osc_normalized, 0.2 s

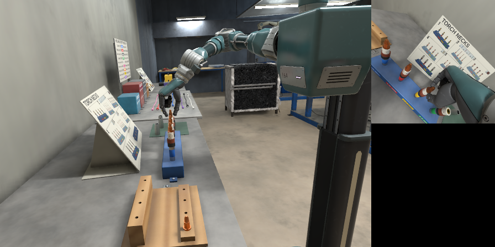R 472 -212 964, 0 0 -100, 98 20 0, 8, tips 15 30 125, 15 63 126, 6 43 74, -10 40 66, -21 38 59. Base. Camera 471 667 1180, -6 -96 -29, -100 8 -5

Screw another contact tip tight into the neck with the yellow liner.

[0.000, 0.002, -0.004, 0.002, 0.001, -0.020, 0.99, -0.005, 0.037, 0.000, 0.001, -0.028, 0.000, 0.000, 0.000, 0.000, 0.000, 0.000, 0.000, 0.000, 0.000, 0.000, 0.000, 0.000, 0.000]
